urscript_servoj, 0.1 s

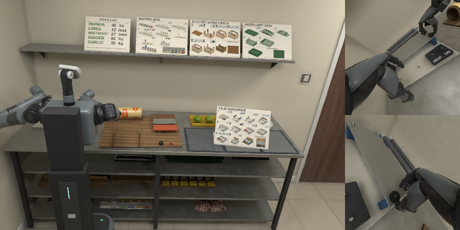R joints 59 14 -49 69 34 -60 29, 705 77 100, 7 3 -100, 87 48 7, 42, tips 15 16 124, 26 74 125, 6 75 124, -13 40 67. L joints 2 71 0 138 53 -80 46, 489 301 195, -1 0 -100, -100 0 1, 53, tips 17 1 124, 28 -93 125, 6 -44 75, -13 -40 67. Torso joints 676. Base. Camera -1491 -461 1131, 90 -9 -43, -8 -100 6
servoj([1.0310, 0.2378, -0.8637, 1.1984, 0.5988, -1.0476, 0.5046]) # right
rq_move(144) # right
set_thumb([0.015, 0.016, 0.124]) # right
set_index([0.026, 0.074, 0.125]) # right
set_middle([0.006, 0.075, 0.124]) # right
set_ring([-0.013, 0.040, 0.067]) # right
servoj([0.0398, 1.2456, 0.0085, 2.4086, 0.9217, -1.4045, 0.8042]) # left
rq_move(115) # left
set_thumb([0.017, 0.001, 0.124]) # left
set_index([0.028, -0.093, 0.125]) # left
set_middle([0.006, -0.044, 0.075]) # left
set_ring([-0.013, -0.040, 0.067]) # left
set_torso([0.676])
set_base([0.000, 0.000, 0.0000])

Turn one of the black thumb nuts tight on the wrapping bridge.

servoj([1.0294, 0.2369, -0.8650, 1.2043, 0.5959, -1.0518, 0.5091]) # right
rq_move(148) # right
set_thumb([0.016, 0.018, 0.124]) # right
servoj([0.0380, 1.2451, 0.0103, 2.4093, 0.9219, -1.4045, 0.8037]) # left
rq_move(116) # left
set_middle([0.006, -0.045, 0.075]) # left
set_base([0.000, 0.000, -0.0001])
